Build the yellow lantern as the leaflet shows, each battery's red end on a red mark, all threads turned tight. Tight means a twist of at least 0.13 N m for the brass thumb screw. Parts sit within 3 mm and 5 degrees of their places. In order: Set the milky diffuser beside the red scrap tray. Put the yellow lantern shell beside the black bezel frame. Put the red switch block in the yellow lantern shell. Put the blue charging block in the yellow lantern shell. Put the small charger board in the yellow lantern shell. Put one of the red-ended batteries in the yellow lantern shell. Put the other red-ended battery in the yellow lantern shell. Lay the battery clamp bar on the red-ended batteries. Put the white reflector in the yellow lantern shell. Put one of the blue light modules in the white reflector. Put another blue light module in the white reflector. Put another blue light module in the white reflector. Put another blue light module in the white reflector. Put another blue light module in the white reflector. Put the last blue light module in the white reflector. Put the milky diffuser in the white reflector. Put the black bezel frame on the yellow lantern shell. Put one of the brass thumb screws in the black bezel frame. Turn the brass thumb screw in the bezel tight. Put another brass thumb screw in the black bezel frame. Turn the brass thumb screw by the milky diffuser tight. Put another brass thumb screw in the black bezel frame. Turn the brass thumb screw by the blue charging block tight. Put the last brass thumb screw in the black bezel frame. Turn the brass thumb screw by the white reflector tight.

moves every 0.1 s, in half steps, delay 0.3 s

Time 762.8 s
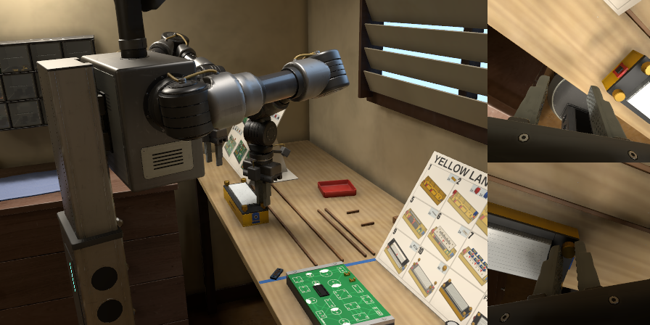C519 R506647585500600500556500417016e546549549 L467636653500600500565500424047e435542697

R500500500501626502500e501498497
R500500500500624500500e498488504
R500500500500490500500e500502500 L500500500
hold
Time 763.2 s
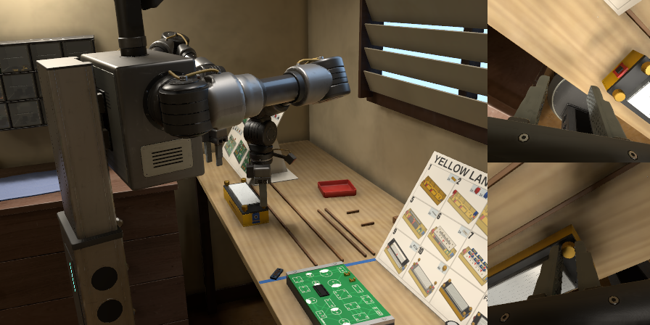C519 R506647585500600500479500402016e547552547 L467637653500600500565500424047e435542697

hold
hold
hold
R500500500500522500500
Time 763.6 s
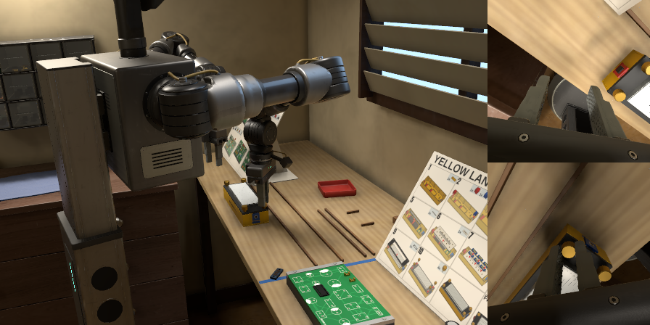C519 R506647585500600500471500404016e547552547 L467637653500600500565500424047e435542697

R500500500500544500500
R500500500500560500500e498488504
R500500500500562500500e495482506
R500500500500564500500
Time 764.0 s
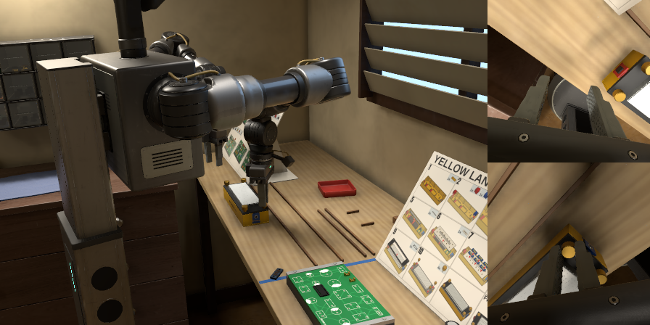C519 R506647585500600500466500406017e547553547 L467637653500600500565500424047e435542697

R499500498500564500500
R500500500500562500500
R499500498500558500500
R499500498500540500500
